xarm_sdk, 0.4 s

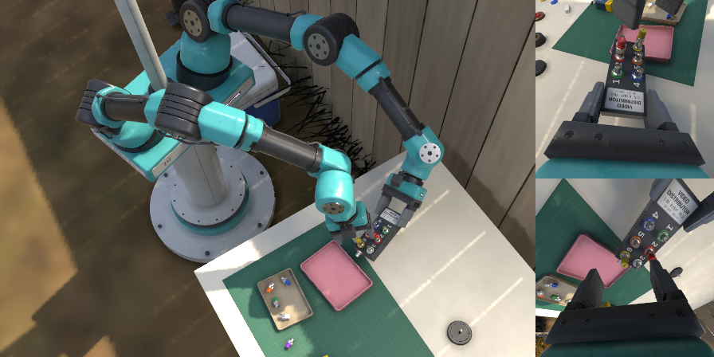R 777 -43 131, 28 9 -96, 68 69 26, 72. L 809 72 80, 14 -86 -49, -96 1 -29, 60. Camera 1122 -541 1585, -37 29 -88, 74 67 -10
right.set_servo_cartesian([777.2, -43.1, 131.0, 164.9, 7.6, 133.5])
right.set_gripper_position(649)
left.set_servo_cartesian([809.0, 72.3, 79.5, -148.9, -55.4, -117.2])
left.set_gripper_position(540)

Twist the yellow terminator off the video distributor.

right.set_servo_cartesian([778.7, -42.4, 124.9, 164.9, 8.1, 133.5])
left.set_servo_cartesian([808.8, 72.2, 80.3, -148.6, -55.7, -117.5])
left.set_gripper_position(451)
